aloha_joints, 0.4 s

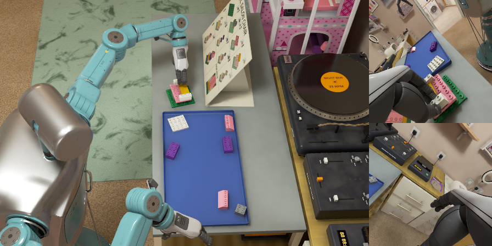R joints 119 37 -73 112 -106 99 -109, 533 -131 249, 0 0 -100, 100 0 0, 96, tips 15 -12 123, 21 106 124, 4 106 125. L joints -25 94 25 48 139 -95 -107, 370 633 60, 1 -5 -100, -42 91 -5, 10, tips 15 -34 124, 19 -59 125, 4 -59 125. Torso joints 180. Base. Camera 614 -725 1500, -10 62 -78, 98 18 2
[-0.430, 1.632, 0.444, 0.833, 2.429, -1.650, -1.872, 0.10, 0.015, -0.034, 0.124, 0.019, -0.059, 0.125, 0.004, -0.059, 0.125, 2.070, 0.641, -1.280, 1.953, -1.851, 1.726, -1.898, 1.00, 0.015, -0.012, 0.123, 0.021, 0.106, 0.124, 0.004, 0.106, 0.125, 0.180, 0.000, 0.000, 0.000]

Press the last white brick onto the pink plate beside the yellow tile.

[-0.424, 1.624, 0.444, 0.848, 2.420, -1.642, -1.865, 0.00, 0.017, -0.058, 0.114, 0.020, -0.041, 0.118, 0.005, -0.050, 0.121, 2.070, 0.641, -1.280, 1.953, -1.851, 1.726, -1.898, 1.00, 0.015, -0.012, 0.123, 0.021, 0.106, 0.124, 0.004, 0.106, 0.125, 0.180, 0.000, 0.000, 0.000]
